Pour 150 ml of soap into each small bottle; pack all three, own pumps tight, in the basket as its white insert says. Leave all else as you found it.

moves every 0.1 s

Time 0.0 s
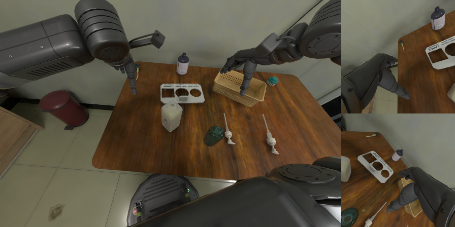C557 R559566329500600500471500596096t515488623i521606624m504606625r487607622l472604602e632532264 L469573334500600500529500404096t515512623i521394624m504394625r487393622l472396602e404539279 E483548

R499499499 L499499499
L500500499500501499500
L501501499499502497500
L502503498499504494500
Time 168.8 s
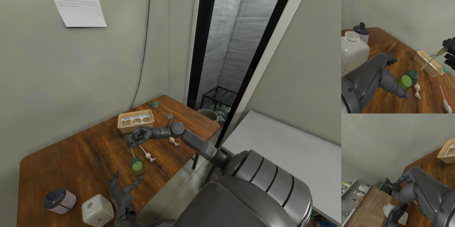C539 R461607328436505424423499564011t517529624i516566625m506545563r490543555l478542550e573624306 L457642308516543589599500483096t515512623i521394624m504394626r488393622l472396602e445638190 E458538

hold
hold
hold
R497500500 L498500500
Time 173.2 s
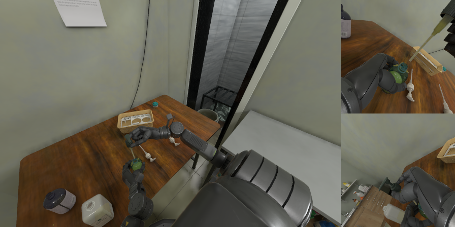C539 R461607328436505424423500564011t517529624i516566625m506545563r490543555l478542550e572624306 L460652328516542590598500483048t516487624i521426625m504422625r488421622l473411609e450638208 E458538

Lt500473495r500505499
Rt501520493
Ll500499500
hold
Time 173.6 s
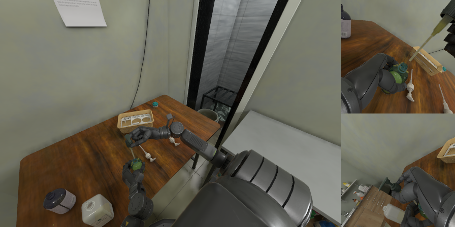C539 R461607328436505424423500564011t517529624i516566625m506545563r490543555l478542550e572624306 L460652328516542590598500483048t516487624i520426625m504423625r487422621l473412610e450638208 E458538

hold
hold
hold
hold
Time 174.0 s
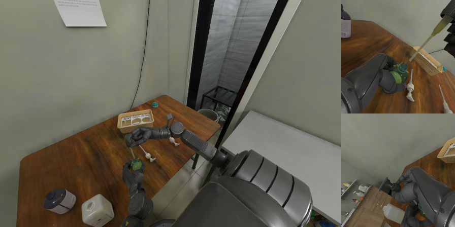C539 R461607328436505424423500564011t517529624i516566625m506545563r490543555l478542550e572624306 L460652328516542590599500483048t516487624i520426625m504423625r487422621l473412610e450638208 E458538

Lt499473495
hold
R498500500
R498501500501500500500
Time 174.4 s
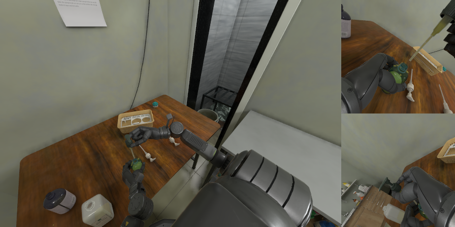C539 R460607328436505424423499564011t517529624i516566625m506545563r490543555l478542550e572624306 L460652328516542590599500483048t516488624i520426625m504423625r487422621l473412610e450638208 E458538

R498503499
R498504499502500499500
R497505499 Lt498472495r501504500
R497505500502500499500
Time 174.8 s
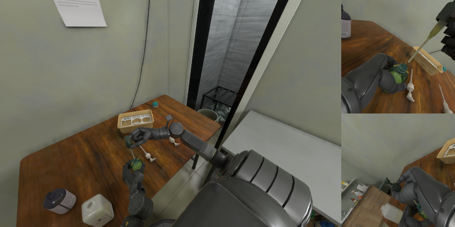C539 R460609328436507424423499564011t517529624i516566625m506545563r490543555l478542550e572624306 L460652328516542590599500483048t515488624i520426625m504423625r488422622l473412610e450638208 E458538

R498505499501500500500
R498505499
R499506500
R499507500
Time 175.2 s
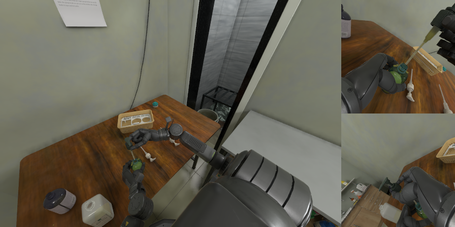C539 R460611328436508424423498564011t517529624i516566625m506545563r490543555l478542550e571625305 L460652328516542590599500483048t515488624i520426625m504422625r488422622l473412610e450638208 E458538

R499509499
R499511498
R500515498t500520494
R501518497
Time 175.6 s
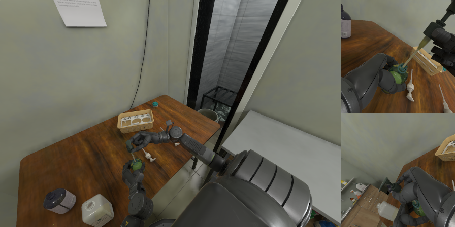C539 R460617327436507424423498564011t516529624i516566625m506545563r490543555l478542550e571626303 L460652328516542590599500483048t515488624i521426625m504422625r488422622l473412610e450638208 E458538

R502523497
R502525497
R500525499
R499524500
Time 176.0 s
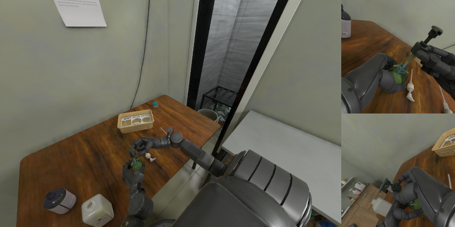C539 R461627327436507424423498564011t515529624i516566625m506545563r490543555l478542550e570629298 L460652328516542590599500483048t515488624i521426625m504422625r488422622l473412610e450638208 E458538

R499521500
R499519500 Lt502471494m500511498r500504499
R499515500
R499512500t503520494
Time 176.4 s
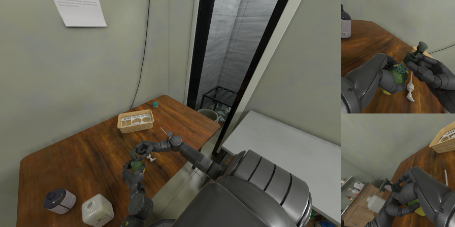C539 R461634327436507424423498564011t515529624i516566625m506545563r490543555l478542550e568631296 L460652328516542590599500483048t516487624i520426625m504423625r487422621l473412610e450638208 E458538

R499507501
R499504501
hold
R499500499
